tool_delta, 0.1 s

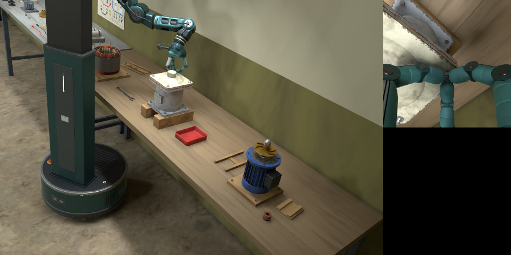R 13 762 1836, 0 100 0, 65 0 76, 8, tips 0 -12 135, 10 6 136, -11 6 136. Base. Camera 986, 7 51 86, 99 -13 0

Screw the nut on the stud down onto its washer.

R500500499501500521492t500511492i484491486m517490485 B500500500
